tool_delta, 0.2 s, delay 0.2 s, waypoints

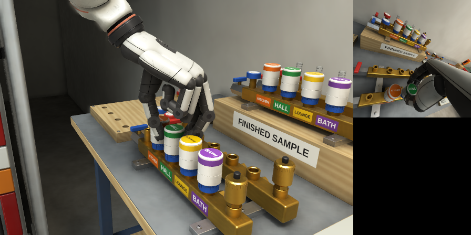R 0 230 551, 1 100 0, 100 -1 -6, 30, tips 21 40 176, 33 91 178, 9 91 177, -14 61 79, -31 59 72. Base. Camera 1202, 1 34 94, 100 -2 0

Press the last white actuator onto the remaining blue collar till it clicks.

R499498517501500499485t505534489i497482494m499486494r500500500l501500500 B500500500
